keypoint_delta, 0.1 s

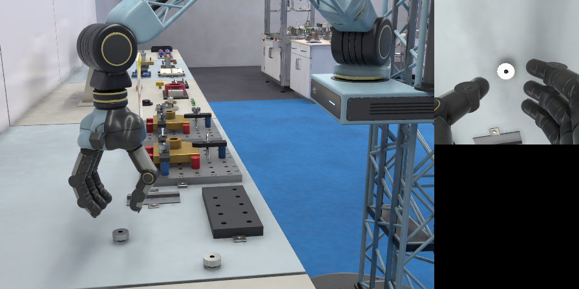R -188 344 871, 0 100 0, -99 0 13, 44, tips 0 -35 176, 30 32 178, 0 33 178, -30 33 178. Base. Camera 427, 0 27 96, 100 1 0

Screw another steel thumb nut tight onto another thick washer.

R500523502494501497503500497t500500500i500499500m500500500r500500500 B500500500
